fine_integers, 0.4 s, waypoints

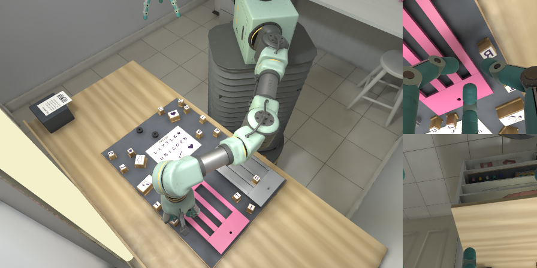R 423 -158 236, 0 0 -100, 0 100 0, 142, tips 0 -82 147, 71 41 147, -71 41 147. L 419 693 87, 0 -1 -100, 80 61 -1, 29, tips 0 22 147, 20 -11 147, -19 -11 147. Base. Camera 383 967 882, -6 -57 -82, -99 13 -1
42335,-15797,23601,3,-31398,15,14210,0,-8182,14668,7069,4080,14675,-7070,4080,14674,41906,69274,8656,13946,28140,-109,2884,0,2228,14669,1994,-1113,14694,-1921,-1102,14686,0,0,0

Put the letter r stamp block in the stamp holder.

42322,-15771,23600,4,-31404,-2,14210,0,-8180,14669,7067,4080,14675,-7068,4078,14675,44151,70187,6716,12001,29049,9,2887,0,2219,14668,2035,-1076,14698,-1911,-1088,14686,-4,3,0
